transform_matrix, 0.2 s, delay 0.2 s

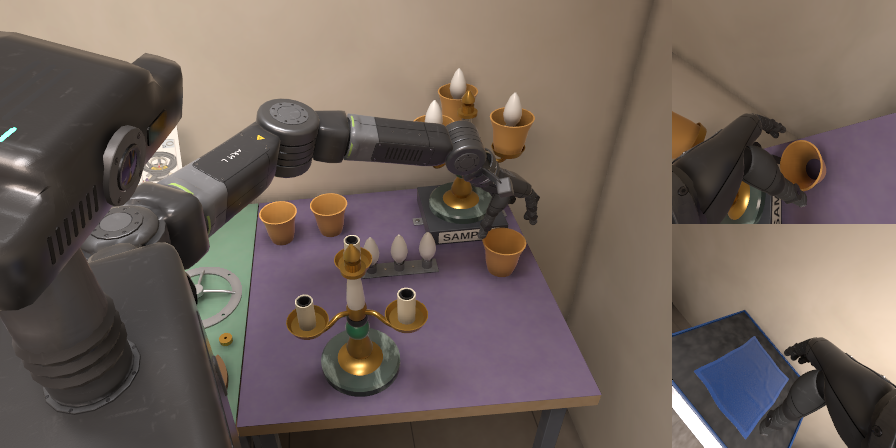R 340 -518 510, 0 0 -100, 100 0 0, 96, tips 15 -12 123, 21 106 124, 4 106 125, -13 107 122, -28 104 102. L 656 368 115, 0 0 -100, -100 0 0, 94, tips 15 7 124, 24 -101 126, 6 -101 125, -10 -41 66, -21 -39 60. Base. Camera 91 -308 811, 24 74 -62, 93 -37 -8
right matrix: 0.000 1.000 0.003 0.340 1.000 0.000 0.002 -0.518 0.002 0.003 -1.000 0.510; gripper: 0.096; thumb: 0.015 -0.012 0.123; index: 0.021 0.106 0.124; middle: 0.004 0.106 0.125; ring: -0.013 0.107 0.122; little: -0.028 0.104 0.102
left matrix: 0.002 -1.000 0.002 0.656 -1.000 -0.002 -0.003 0.368 0.003 -0.002 -1.000 0.115; gripper: 0.094; thumb: 0.015 0.007 0.124; index: 0.024 -0.101 0.126; middle: 0.006 -0.101 0.125; ring: -0.010 -0.041 0.066; little: -0.021 -0.039 0.060
base: 0.000 0.000 0.000

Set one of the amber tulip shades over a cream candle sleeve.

left matrix: 0.002 -1.000 0.002 0.652 -1.000 -0.002 -0.003 0.365 0.003 -0.002 -1.000 0.079; gripper: 0.093; ring: -0.010 -0.041 0.065
